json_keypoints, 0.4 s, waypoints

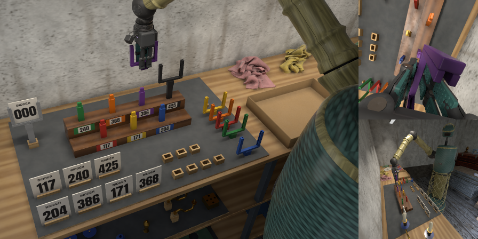R 862 -390 317, 0 -1 -100, 85 -52 0, 17. Base. Camera 152 632 1121, 35 -67 -66, -85 -52 8
{"arm": {"points": [862.2, -389.4, 437.3, 845.7, -380.6, 317.3, 877.8, -400.1, 317.3]}, "base": [0.0, 0.0, 0.000]}

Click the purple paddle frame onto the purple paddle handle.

{"arm": {"points": [863.6, -386.5, 359.0, 856.3, -381.8, 238.9, 873.4, -392.2, 239.1]}, "base": [0.1, 0.0, 0.001]}
